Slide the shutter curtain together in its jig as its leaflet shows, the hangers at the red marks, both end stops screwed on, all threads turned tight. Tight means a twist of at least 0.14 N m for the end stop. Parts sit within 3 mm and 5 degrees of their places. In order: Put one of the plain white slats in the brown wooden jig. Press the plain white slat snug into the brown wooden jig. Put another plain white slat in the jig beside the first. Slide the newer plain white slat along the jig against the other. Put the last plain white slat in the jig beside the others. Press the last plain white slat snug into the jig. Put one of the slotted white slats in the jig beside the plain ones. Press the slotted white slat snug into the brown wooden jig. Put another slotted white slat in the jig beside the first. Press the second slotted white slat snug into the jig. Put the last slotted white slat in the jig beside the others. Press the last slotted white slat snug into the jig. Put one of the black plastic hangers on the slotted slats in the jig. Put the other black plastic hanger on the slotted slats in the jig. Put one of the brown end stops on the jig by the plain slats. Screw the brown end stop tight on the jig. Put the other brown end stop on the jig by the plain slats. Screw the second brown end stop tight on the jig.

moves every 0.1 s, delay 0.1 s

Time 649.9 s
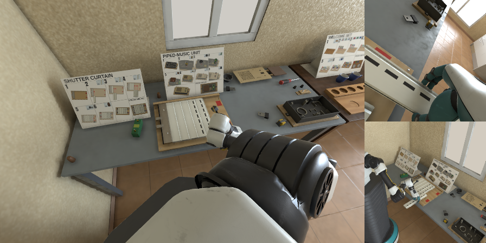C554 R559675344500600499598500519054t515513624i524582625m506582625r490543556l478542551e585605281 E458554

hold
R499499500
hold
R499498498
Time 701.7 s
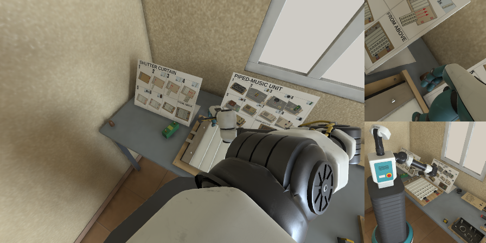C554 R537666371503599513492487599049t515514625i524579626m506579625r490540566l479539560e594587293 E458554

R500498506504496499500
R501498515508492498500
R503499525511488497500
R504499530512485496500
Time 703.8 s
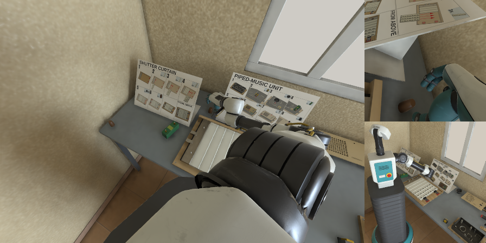C554 R541669400504594534446473580049t515514625i524579626m506579625r490540566l479539560e584598298 E458554

R500500502497501498500t500503500i500498500m500499500
R499503505493501496500i500497500m500498500
R498506508487502493500t500507499m500497499r500500499
R498510510482502491500t500502500i500498500m500498500r499500500
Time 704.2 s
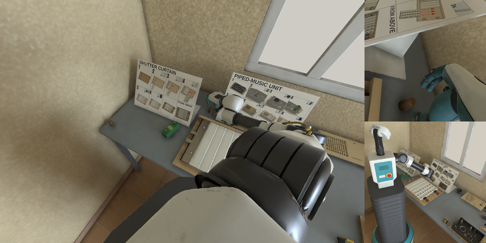C554 R541670401507596528446480582045t515517625i524577626m506577625r490540566l479539560e583599300 E458554

R497511512479502490500t500506499i499496499m500497499r500500499
R496512513478502489500t500498500i500499500m500499500r500500501
R496512512480502490500t500498500
R497513508484501492500m500501501
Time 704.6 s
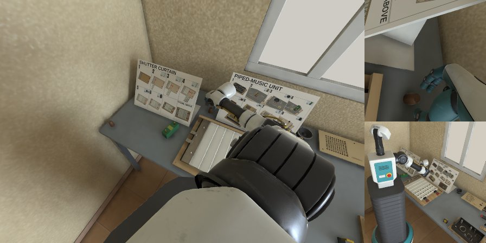C554 R541675405521598499448512585040t515520624i524575625m506575625r490540566l479539560e569606309 E458554

R499513504489501494500
R501513500
R502513498498500498500
R503513497
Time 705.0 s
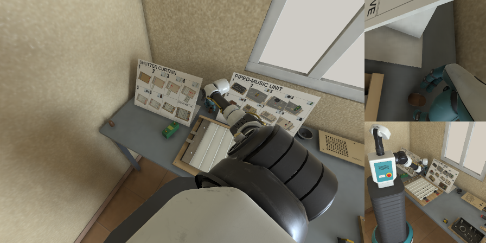C554 R542682406527595485451527583042t515518624i524575626m506576625r490540567l479539560e551609317 E458554

R501511498t500505500i500495500m500495500
hold
R500500499i500494500m500495500
Rt500504500i500495500m500495500
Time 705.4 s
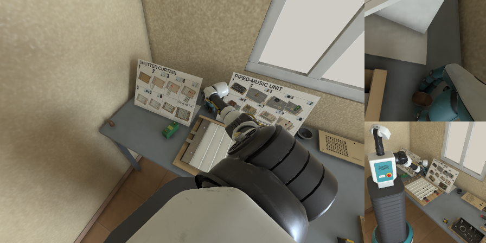C554 R542686406528595485450527582032t515523624i524570626m506571625r490540567l479539560e549610318 E458554

Ri500494500m500495500
Rt500503500i500494500m500495500
Rt500504500i500494500m500495500
Rt500499500i500499500m500495500
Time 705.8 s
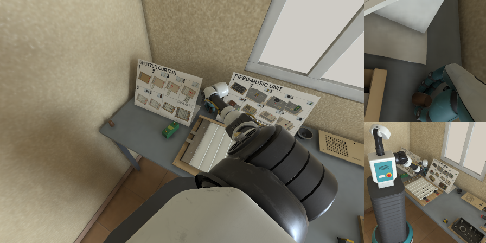C554 R542686406528595485450527583025t515525624i524564626m506565626r490540567l479539560e549610318 E458554

Rm500495500
Rm500494500
Rm500494500
Rt500508499i499496499m500498499r500500499
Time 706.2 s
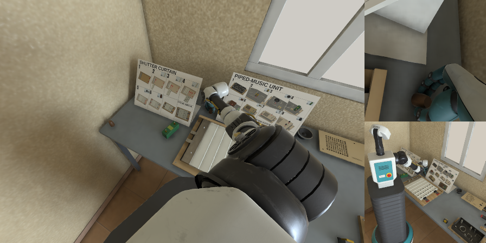C554 R542686406528595485451527583024t515523624i524564626m506559626r490540567l479539560e549610318 E458554

Rt501514497i499493498m500497497r500500497l500500498
Rt501519495i499491497m500495496l501500497
R500496499t501516496i499492498r500500497
R500490499m499492497r500500497l501501497
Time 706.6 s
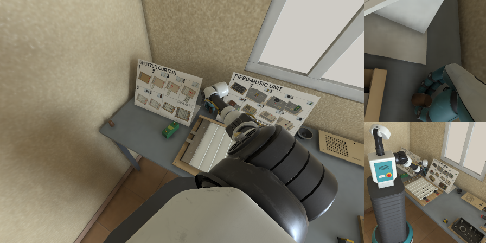C554 R542686406528595486451527583019t514527624i524562625m506560625r490540563l479539557e549610318 E458554

R500483499r500500497
R500475498r500500497l500500498
R499472498i498492497r500500497l500500498
R499473498t502515496i498491497l500500498
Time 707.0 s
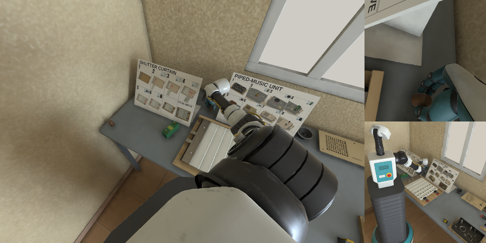C554 R542679406528595486451527583019t514527624i524562626m505559625r490540560l479540554e553609317 E458554

R499481498r500501497l500501498
R500490499l500501498
hold
Rr499501499l500501499
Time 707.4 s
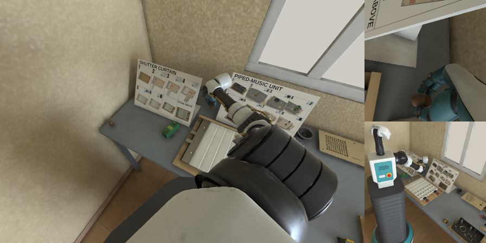C554 R542673406528595486450527583019t514526624i524562625m505559625r490541557l478541551e558606316 E458554

hold
R499498498501499501500
R498497495502495502500r500502499
R497496490503489504500
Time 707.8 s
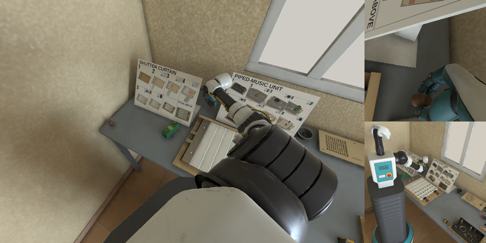C554 R542673406527595487449526582019t514526624i524562625m505559625r490542556l478542551e558606316 E458554

R496495485504482506500
R495495482505477507500t502517496m500492496
R494495480506474507500t503519495i499490497m500491496
R493495479506473506500t503521494i498489496m500490495
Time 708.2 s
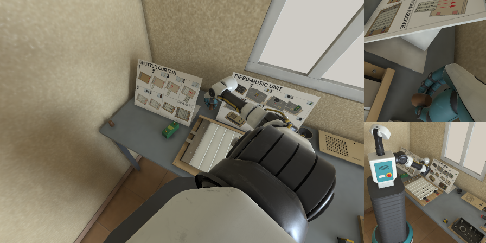C554 R540672401522598499428517567019t514527624i524562625m505559625r490543556l478542551e569602313 E458554

R493495479505472504500i498488496
R493495480505471503500
R493496480504471502500
R493496480503471501500
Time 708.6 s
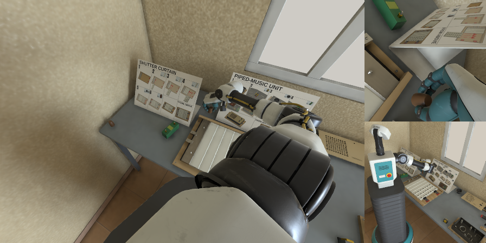C554 R537670394514598514407508535019t515527624i524562625m506559625r490543556l478542551e580592311 E458554

R492497479503471499500
R492497479502471498500
R492498479501471497500
R492497481501471497500
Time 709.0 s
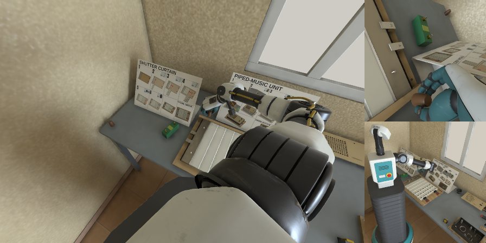C554 R534670386508597522401510495019t515527624i524562625m506559625r490543556l478542551e582586312 E458554

R492498480501471496500t502517495i498491497m500492496
R493498481500472496500t502516496
R494499484499477496500t502518495i498490497
R495499487499482497500t502521494i498488496m500490495
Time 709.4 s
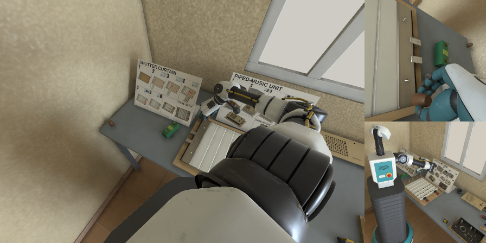C554 R531670378503597526411515457019t515527624i524562625m506559625r490543556l478542551e581588313 E458554

R495499489500485497500t502517496i499490497m500492497
R495499489500485497500t501514496i499491497m500493497
R494499487499481496500
R494500485499478496500
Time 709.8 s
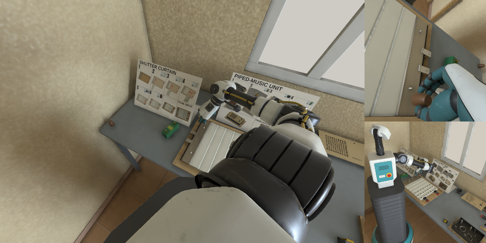C554 R529670373501597526427519434019t514527624i524562625m506560626r490543556l478542551e578593312 E458554

R494500486499481496500t502515496
R496500490499487497500
hold
R499498498500498499500
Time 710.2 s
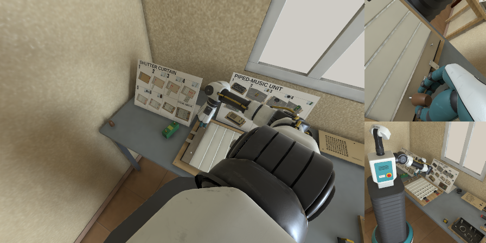C554 R528671369500597525442520421019t514526624i524562625m506560626r490543556l478542551e575597311 E458554

hold
R499499499500500500500
hold
hold
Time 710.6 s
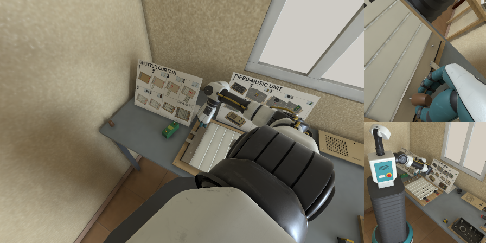C554 R528671369500597525443520420019t514526624i524562625m506560626r490543556l478542551e575598311 E458554

R499505499
R498511500499500501500
R498512500
R498508500
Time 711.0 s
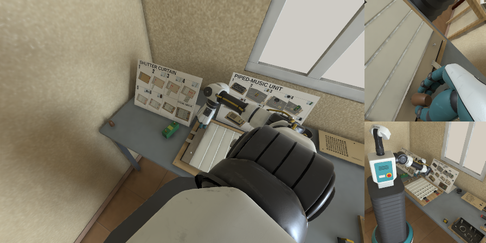C554 R527674369499597524443519420019t514526624i524562625m506560626r490543556l478542551e573600311 E458554

R500507499
R500506499
R499505499
R499505499t503515496
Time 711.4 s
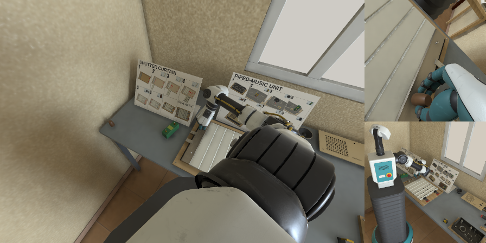C554 R527678369499597524443519420019t514526624i524562625m506560626r490543556l478542551e570604310 E458554

hold
hold
Rt503517496i498491497m500492497
Rt503520495i498490497m500491496
R500500500500503500500t504522494i497488496
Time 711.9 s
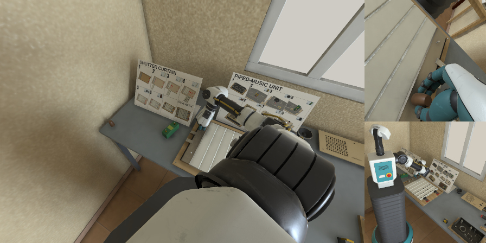C554 R527679369499597524443519420019t515526624i524561625m506559625r490543556l478542551e569605310 E458554

R499500501500522500500m499490495
R498500501500543500500
R498500502500552500500i498488496
R498500503500550500500
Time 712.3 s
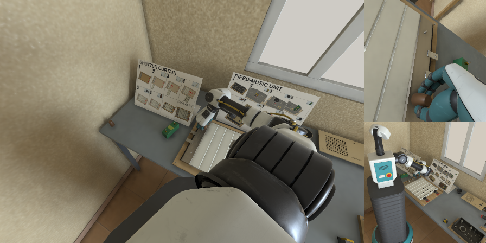C554 R527679370508597523417519448019t515527624i523562625m506559625r490543556l478542551e574601308 E458554

R498500503500548500500
R498500503501545500500
R499500503501544500500
R499500503501543501500
